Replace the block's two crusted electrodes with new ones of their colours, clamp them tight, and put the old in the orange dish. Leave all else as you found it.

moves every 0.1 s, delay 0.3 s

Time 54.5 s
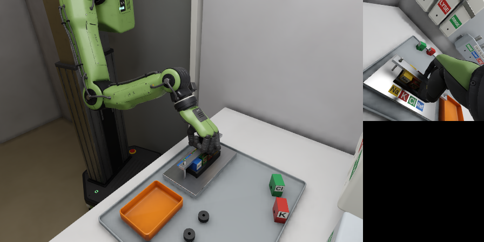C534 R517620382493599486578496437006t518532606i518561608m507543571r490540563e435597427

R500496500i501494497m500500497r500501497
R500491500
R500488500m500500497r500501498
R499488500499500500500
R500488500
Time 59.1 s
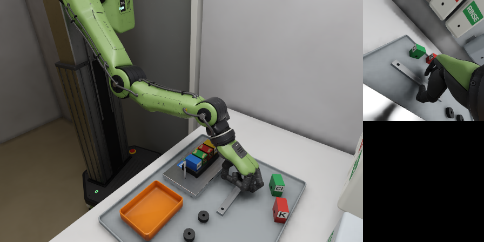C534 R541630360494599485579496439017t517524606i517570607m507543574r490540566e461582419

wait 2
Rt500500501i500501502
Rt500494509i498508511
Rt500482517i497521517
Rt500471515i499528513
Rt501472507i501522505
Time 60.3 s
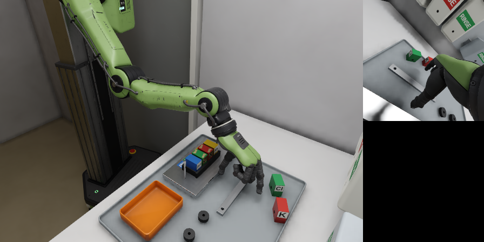C534 R541624360493599485579496439068t517490623i515603624m507543574r490540566e461581419

R496495505t500511502i500495502
R490489510t500518502i500488502
R482481515499501501500
R476476520t500510500i500488500
R473473524499501501500i500491500
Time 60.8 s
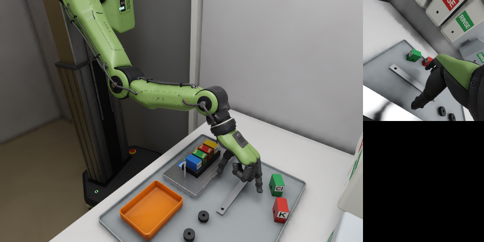C534 R539623362493599484579496439060t515497624i515600625m507543574r490540566e459583419

R471473526500501502500t500505500i500496500
R469476528500501503500t500501500i500498500
R469484528t500503500i500498500
R474499524501501503500t500507500i500493500m500500498r500501498
R480510517502501503500t500501500i500499500m500500501r500501500
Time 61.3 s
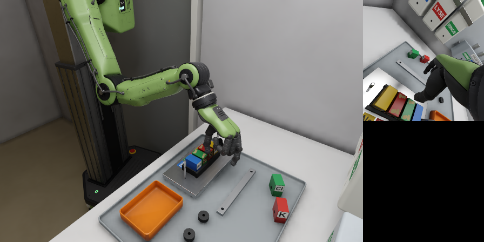C534 R527611372491598483579496438042t515509625i515588626m507543574r490540566e449590421

R490511509t500496500r500500501
R497505504
hold
hold
R499508499500500500500t500503500i500497500
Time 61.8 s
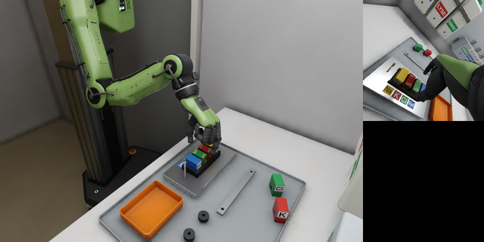C534 R516611381488598485578500438040t515509625i515585626m507543574r490541566e440595424

R498517498t500511500i500489500
R498521498i500489500
R498519498t500510500i500489500
R499512499t500509500i500487500
Rt500509500i500494500
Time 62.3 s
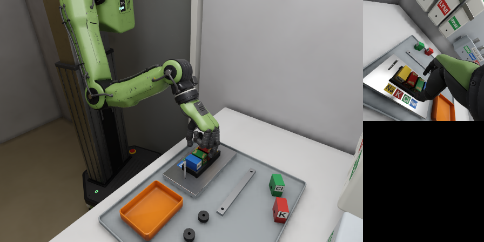C534 R516616381488598485578500438033t515513625i515579626m507543575r490540566e438596425

Rt500500499i500497499
R500501500500500500500t500507498i501490497m500500498r500500498
R500499500t501515496i502482495m500500497r500500497
R500490501t502521495i503478494m500500497
R500477501499500500500m500500497r500500497
R498463499499502501500t502521495i504478494m500500497r500500497
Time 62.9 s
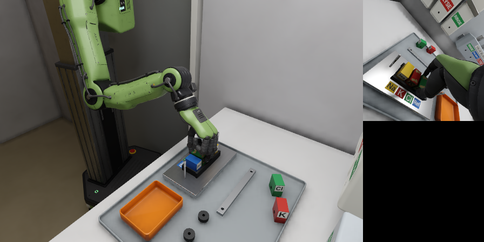C534 R515620380488598485578500438023t515520624i515571625m507543574r490540566e436597425

R494455494499505501500m500500497r500500497
R484458478499515500500m500500497r500500497
R472469462500524500500
R462486451499528501500m500500497r500501497
R459502448499527502500
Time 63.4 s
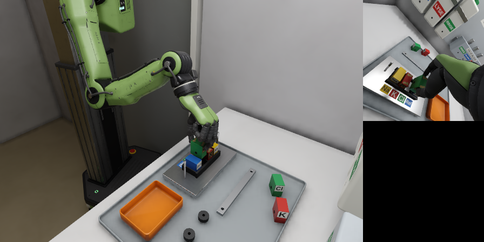C534 R514607380487598484576500435021t515521624i516570625m507543569r490540561e440594422

R460519450499526501500t502522495m500500497r500501498
R464530455500524500500
R473534467501519498500m500501498r500501499
R483530480501514498500
R491518491
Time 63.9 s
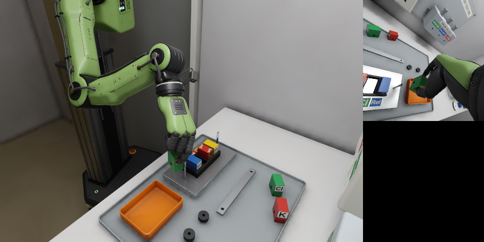C534 R497602357481598491541499409021t515520624i516570625m507543565r490541557e433585407

R497506498500502499500
hold
hold
R500510500500498500500
R500519500500496500500
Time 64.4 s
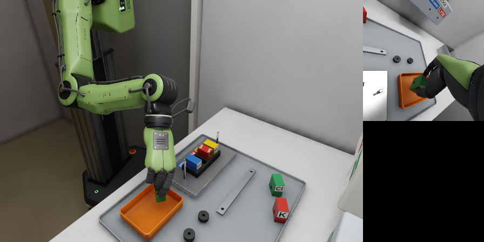C534 R489614347481598496520500402022t515521624i516570625m507544563r490542556e428584405

R500523501500495500500
R500519500500496500500
R500511500
R500504501500499500500
Rt503522495m500501499r500501499
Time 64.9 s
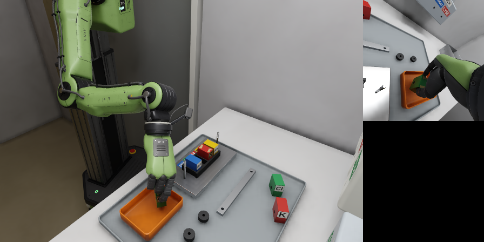C534 R489620347482598495524500403022t515521624i516570625m507544563r490542556e427586406

hold
Rt503517497i501484496
Rt500506499i500494499m500499501r500499501
Rt499499500i500501500
Rt499498500i501502500
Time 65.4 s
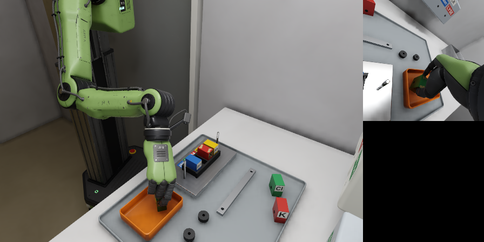C534 R489623347482598495527500404022t516521624i516570625m507545562r490543556e426586407

Rt499497500i501503500
Rt500496500i501504500
Rt499493500i499509500m500499505r500499504
Rt500495500m500499507r500499505
Rm500499507r500499505
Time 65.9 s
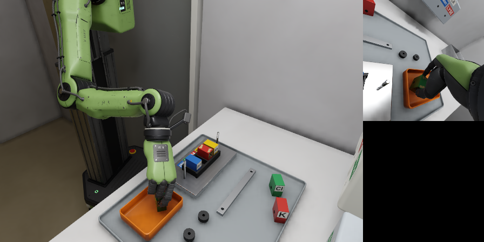C534 R489623347482598495527500404026t516518625i517573626m507544563r490542557e426586407

Rm500500506r500499505
Rr500499504
hold
R501497500r500500502
R502484500500500501500
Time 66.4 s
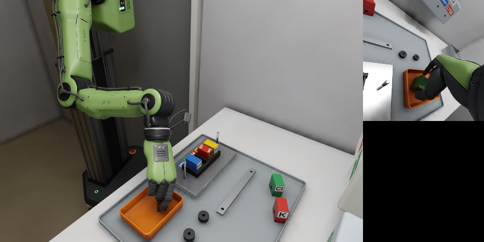C534 R489623347482598495526500404035t515512625i516581626m507543572r490540564e426586407

R504469501499500502500m499501501
R504460501499500503500
R502462501
R500476500500500502500
hold
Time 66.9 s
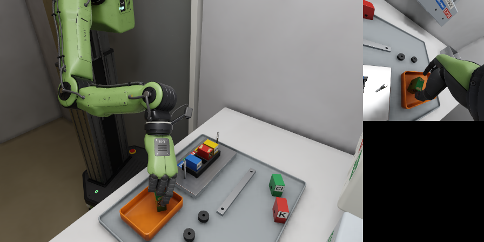C534 R490617347481598495526500404036t515512625i516581626m506543574r490540566e428585406

R500499500
hold
B500500501
B500500508
B500500521
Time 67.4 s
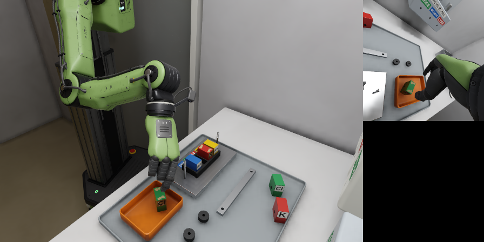C534 R491606347478597494526500404036t515512625i516581626m506544574r490540566e430582403

B500500537
R502500501 B500500551
B500500562
R501500501 B500500570
B500500576
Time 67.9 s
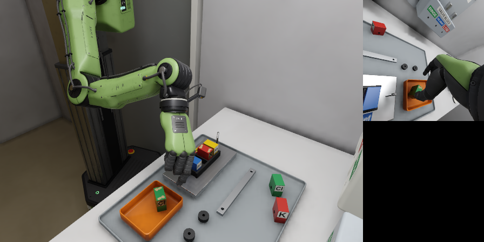C534 R502607353478597493533500406036t515512625i516581626m506544574r490540566e436582404

B500500577
B500500575
B500500569
B500500562
B500500550
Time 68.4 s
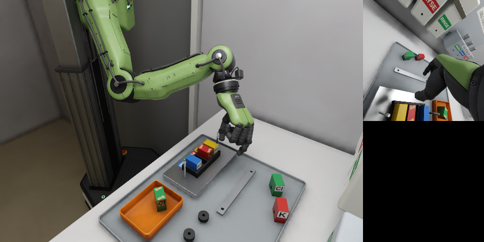C534 R539607379481597488556500417036t515512625i516581626m506544574r490540566e461582412

B500500537
B500500522
R499500499
hold
hold
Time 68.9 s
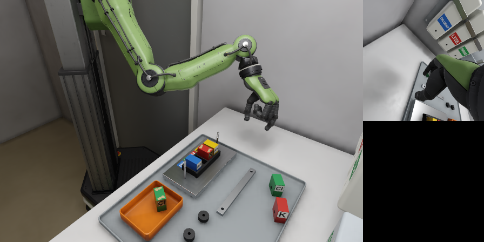C534 R561607404484597484571500429036t515512625i516581626m506544574r490540566e480582422

hold
hold
R499495492496500492500t500497500i500503500
R499491480493501484500t500496500i500505500
R499494460493506481500
